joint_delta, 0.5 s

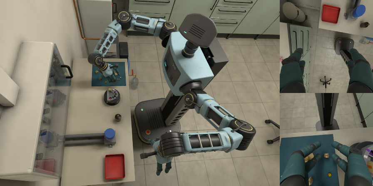R joints 92 33 -109 83 -56 89 148, 409 -128 59, -54 13 -83, 23 97 1, 25, tips 19 -21 131, 19 20 131, -19 21 131, -19 -21 131. L joints 21 123 -4 100 -55 102 -83, 342 456 338, 0 0 -100, 0 -100 0, 112, tips 19 66 131, 19 -66 131, -19 -66 131, -19 66 131. Torso joints 728. Base. Camera 536 535 1133, -21 -42 -88, -96 24 12

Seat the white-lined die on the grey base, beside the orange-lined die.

R489494496492494490495501t500499500i500500500m500499500r500500500 B500500500
